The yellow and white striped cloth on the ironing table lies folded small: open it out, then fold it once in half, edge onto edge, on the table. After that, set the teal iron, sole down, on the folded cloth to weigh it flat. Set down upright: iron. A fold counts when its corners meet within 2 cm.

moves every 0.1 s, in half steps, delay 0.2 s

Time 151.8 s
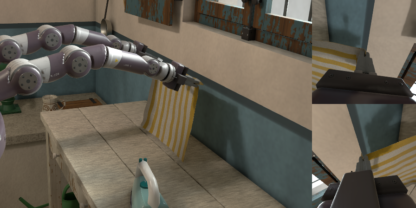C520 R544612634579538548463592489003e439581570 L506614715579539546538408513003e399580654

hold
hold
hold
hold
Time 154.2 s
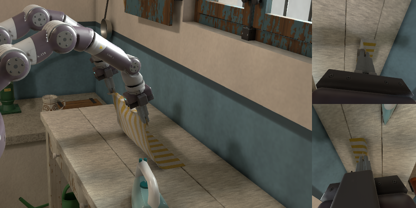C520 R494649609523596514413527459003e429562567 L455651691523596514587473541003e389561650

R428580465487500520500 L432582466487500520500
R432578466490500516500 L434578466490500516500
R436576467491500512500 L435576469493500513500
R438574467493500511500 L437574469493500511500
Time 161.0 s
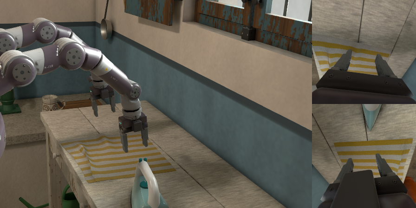C520 R491669608513599508411515457070e435576571 L453670689512599508590486542070e395574654

R497498497
hold
hold
hold
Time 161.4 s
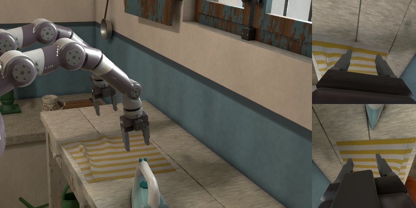C520 R491669608513599508411516457070e435576571 L453669689513599508589485542070e395574654

R500498500 L498496500
hold
hold
L498498498
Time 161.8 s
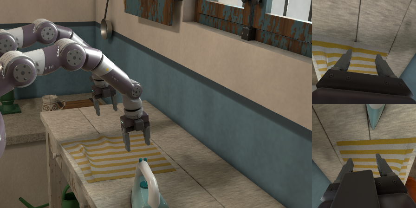C520 R492669608514599508411516457070e435576571 L453669690513599508589485542070e395574654

hold
R476508488497502503492
R438522474494502509500
R412530464493502513483
R405534460493504513500
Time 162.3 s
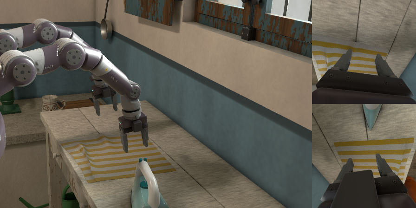C520 R483673605509599505410511458053e433574571 L453669690513599508589485542070e395574654

R408538461491504512495
R418540465493502511500
R426546467496502507500
R433552468
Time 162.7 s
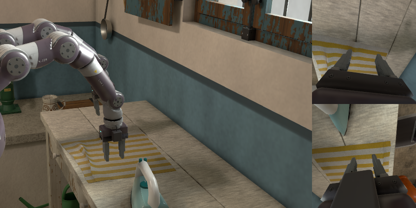C520 R466681598502600501409502460048e429570571 L453669689513599508589485542070e395574654

R452540475498500502500
R478518487
R495502497
hold
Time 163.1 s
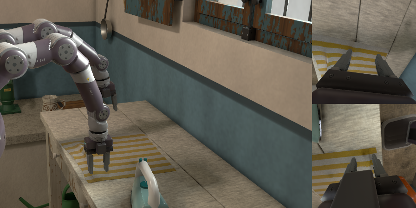C520 R456689594501600499408500460048e428572572 L453669689513599508589485542070e395574654

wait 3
R498496500
hold
R498498498
hold
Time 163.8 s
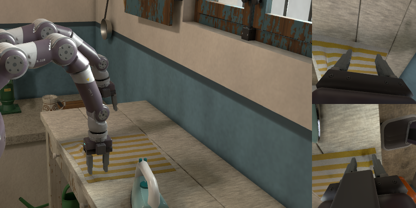C520 R456689594500600499408500460048e427572572 L453669690513599508589485542070e395574654

hold
R502518498
R505536497
R503534497
R500524498
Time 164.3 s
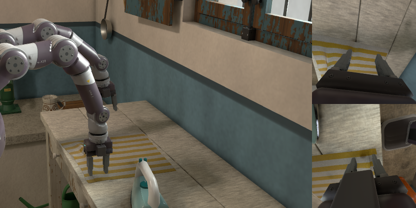C520 R457693593500600499408500460048e429576573 L453669689513599508589485542070e395574654

R498514500
hold
R497504497
hold
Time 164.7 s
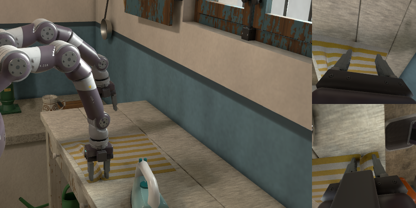C520 R457696594501600499408500460048e430578574 L453669689513599508589484542070e395574654

hold
hold
R495504497500500500512
R491504496500500500523
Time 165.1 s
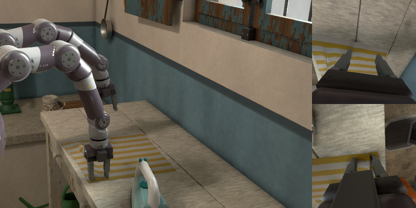C520 R457696593501600499408500460048e430578574 L453669689513599508589485542070e395574654

R489504493
R489504493500500502512
R487504493
R489504493500500500512
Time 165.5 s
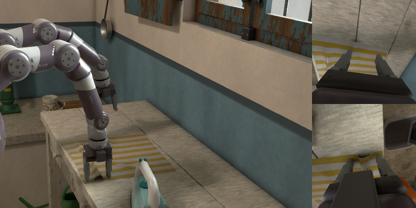C520 R456696593501600500408500460083e429578574 L453669690513599508589485542070e395574654

R487504493
R489504493
R491502494
R497494495
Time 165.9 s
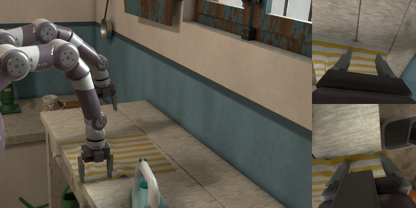C520 R454696592501600500408501460094e429577573 L453669690513599508589485542070e395574654

R506462499 L492498492500502502500
R521428507500500500492 L485498486499504504500
R538422515502502498500 L481496485499504504500
R555432519503502497491 L479498485499504504500
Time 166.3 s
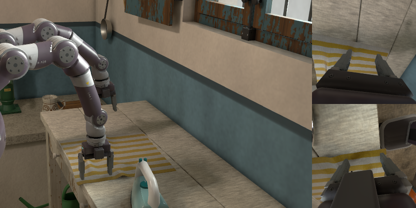C520 R457686593501600500408501460086e427571572 L451669688512599507590486541070e395573654

R574442525503502497500 L481498485499504504500
R582450529503502495492 L483498486497504503500
R584454529503504495500 L483498486497504503500
R578456526503504495500 L482498488497504505500
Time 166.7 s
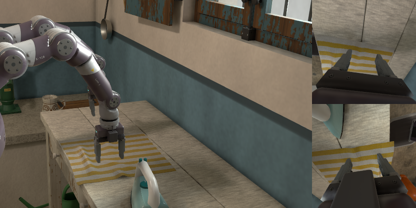C520 R474674599504600502408505462070e429568569 L447669685509599506592489538070e394571653

R546474515 L490498491
R516490504
L497498497
hold
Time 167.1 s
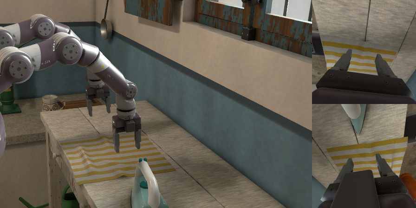C520 R483669602506600503407506463070e433571569 L445669684507600505593492537070e393570652

hold
hold
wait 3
R498530498500500502500 L500530502501500504500
R499560496497500503500 L503562507501500506500
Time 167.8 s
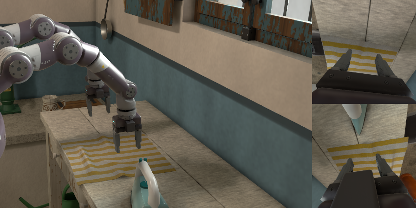C520 R483669602506600503407507463070e432571569 L445669684507600504593492537070e393570652

R501574496497500505500 L508578510500500508500
R501572496497500505500 L506576510502500509500
R499564494497500503500 L503568507503500507500
R497554493498502502500 L501558504501498504500
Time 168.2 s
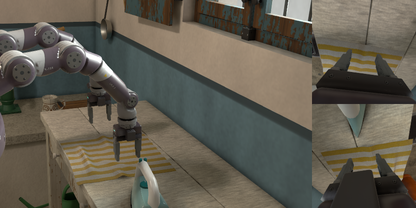C520 R483684601502600501407502463070e437583572 L446685686500600505593498537070e399584655

R497542497 L500546502
R496532499500500500500 L500534500
R498524498 L500524500
R498518498 L498518500
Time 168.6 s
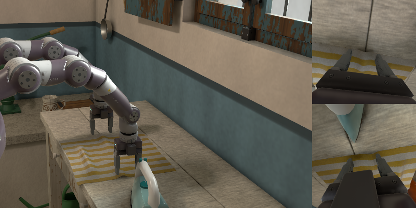C520 R483694601500600499407500464070e439591573 L447695687498600505593500538070e401595656

R498510498
hold
hold
R498506498 L498504498
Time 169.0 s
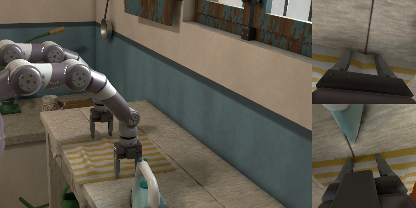C520 R483696601501600500407501464070e439593573 L447697687498600505593500538070e401597656

R498502498500500500490 L498502498500500500490
R496502499500500500490 L498502500500500500490
R496502499500500500490 L498500502502500500490
R496502501500500500490 L498500502502500500490
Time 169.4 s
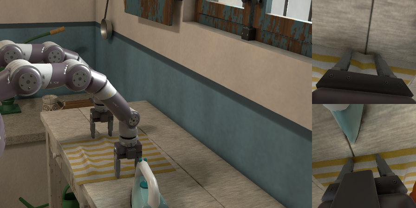C520 R483696601501600500407501464060e439593573 L447697687498600505593500538059e401597656

R496502501500500502490 L498500502500500498490
R496502501500500502490 L496500501500500498490
R496502501500500500490 L495502503500500500490
R496502501500500500490 L497502503500500500490
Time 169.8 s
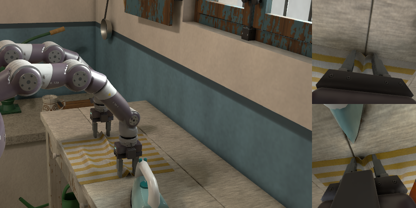C520 R483696601500600500407500464039e439593573 L447697687498600505593500538039e401596656

R496502501500500500490 L498500502502500500490
R496502501500500500490 L498500502502500500490
R496502501500500500490 L498500502500500500490
R498500502500500500490 L496500501500500500490
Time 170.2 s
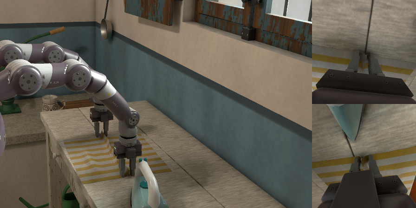C520 R483696602501600500407500464019e439593574 L447697688498600505593500538019e401597657

R498498502500500500490 L496496499500500500490
R498492500500500500495 L498492498500500500494
R496484499 L498484498
R497466497 L497466497
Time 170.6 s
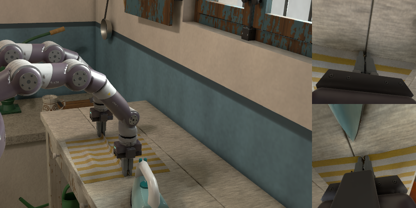C520 R483695602501600500407500464003e438592574 L446697688498600505593500538003e401596657

R498454498 L496452499
R498468498 L498466500
R498488500 L498488498
L500498498
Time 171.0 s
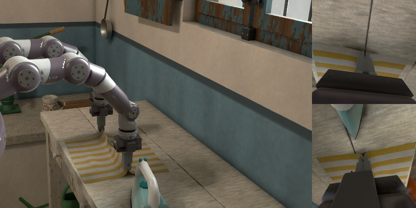C520 R482688602501600500407501464003e437587573 L446690688498600505593500538003e400590656

hold
hold
hold
R493454494503500497500 L489454495501500496500
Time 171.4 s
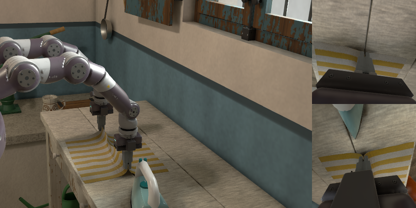C520 R482688602501600500407500464003e437587573 L446690688498600505593500538003e400590656

R487412493503500495500 L479412491502502492500
R482396490506500493500 L474394486500502490500
R482396490506500493500 L474394486500500490500
R480402489503498495500 L471402485500498492500
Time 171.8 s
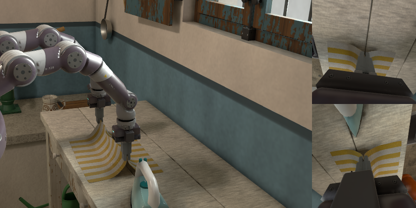C520 R480670601505600503407506464003e433572570 L443672686504600506593494537003e394574654

R474408486503496495500 L463408481499496496500
R460418479501494496500 L448418476498494500500
R447426473500492500500 L435428469498494502500
R432444466497492505500 L423446462495494505500
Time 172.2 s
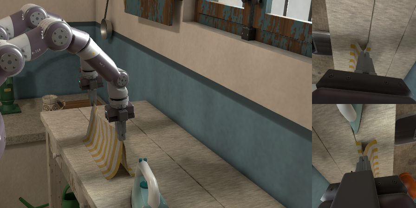C520 R473652597509599505409510461003e423555564 L433653682508600506591491540003e384556649

R423464462494494509500 L415464458494494509500
R423480462491496510500 L417480461493496511500
R424492462491498510500 L422492464493498511500
R434498466494500509500 L433498468494500507500
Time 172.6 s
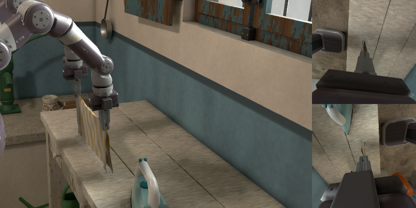C520 R458645590504600502410505457003e412545558 L418646675503600503590496543003e372544643

R447498473 L445500471
R469498483 L467500482
R489500493
hold
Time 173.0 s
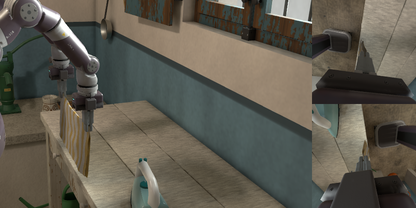C520 R447645585501600500410501457003e406541555 L406646669501600501590499543003e366540640

L500498500500500502500
hold
R497496497
hold
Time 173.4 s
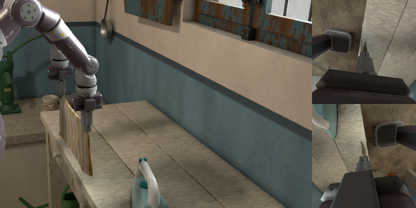C520 R447645585500600499410500457003e406541555 L407646670500600500590500543003e366540640

hold
hold
hold
hold
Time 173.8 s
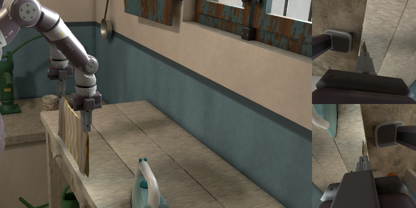C520 R447645585500600499410500457003e406541555 L407646669500600500590500543003e366540640

hold
hold
hold
hold
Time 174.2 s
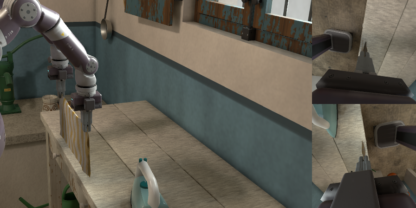C520 R447645585500600499410500457003e406541555 L407646669500600500590500543003e366540640

hold
hold
hold
hold
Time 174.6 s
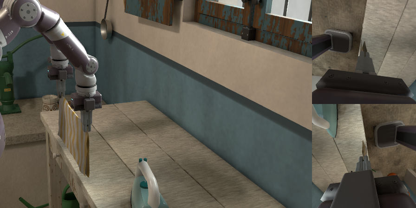C520 R447645585500600499410500457003e406541555 L407646669500600500590500543003e366540640

hold
hold
hold
R513522505 L513522505
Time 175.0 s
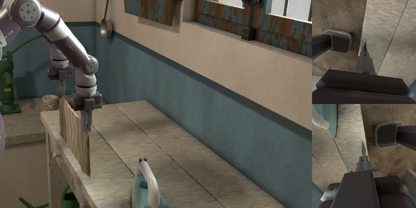C520 R447645585500600499410500457003e406541555 L407646669500600500590500543003e366540640

R528544513 L530544513
R543548520 L545546520
R554542525 L553540527
R559536528 L559534528
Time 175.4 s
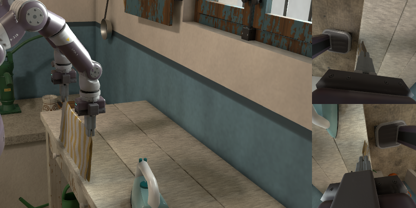C520 R453652588500600499410500457003e413547559 L413654672499600500590501543003e373546644

R563536531 L565534529
R569544532503500497500 L571544532503500497500
R573556533503500495500 L572556535503500495500
R572568535503500495500 L572564535504500493500
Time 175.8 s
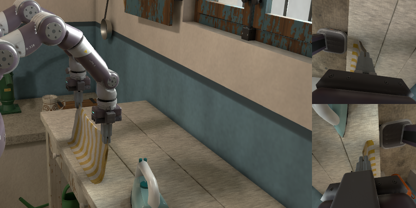C520 R469663596501600500410500457003e424559566 L429665680500600501590500543003e385559650

R570576534506500493500 L573574533504500491500
R565578531506500491500 L567576532506500491500
R561576528507500489500 L561576528507500489500
R557570527509500488500 L561568528509500488500
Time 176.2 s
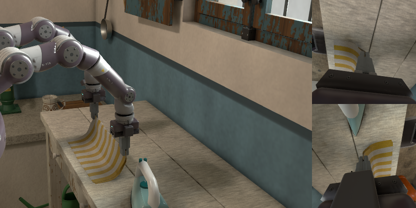C520 R485680603505600502410505457003e435578571 L444682688504600503590495543003e395578656

R556560525509500486517 L558558525509500486517
R541534520507500487500 L541532520507500487500
R524508512506500491522 L524506512504500491532
R517496508506500491500 L517496508503500495500
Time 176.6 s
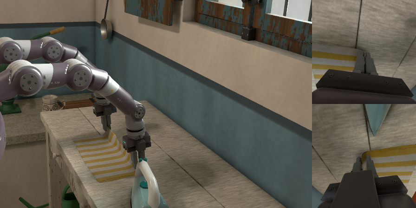C520 R495691608512599507410513457020e440594573 L455692692511599507590487542020e400594658

R517498508504500491500 L519498508503498495500
R526508512504500493500 L528506513506498491500
R532516513506500493500 L532514513507500489500
R524518510506500493500 L524516510506500491500
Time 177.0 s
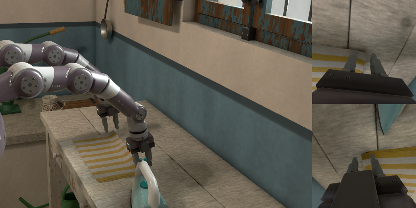C520 R500691610517598510411520458040e440598573 L460693695516598510589481542040e401598658

R511514505503500495500 L511514505
R504508501 L504508501503500497500
R500506500 L500502500
R500492500 L500488500
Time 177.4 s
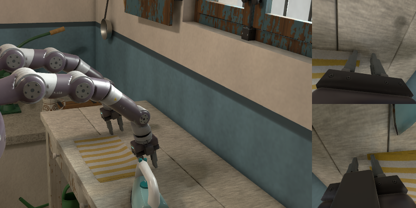C520 R504694612521597512412524458040e441603573 L463696696520597513588476542040e401603658

R496468499 L497464497
R485432493500500500500 L483430492498500502500
R469406485500500502519 L467406484497500505518
R448408474496500507500 L447408473496500509500
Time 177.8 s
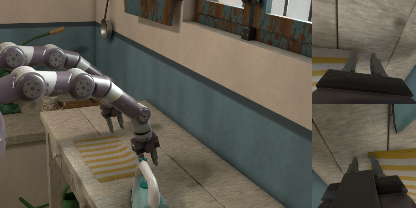C520 R502684611520597512412524458040e440595573 L462686696519597512588477542042e400594657

R434416466493500511525 L434418466493500511519
R424426462491500512500 L424426462491500512500
R417430459491500514518 L417430461491500514518
R415432458491500514500 L415432458491500514500
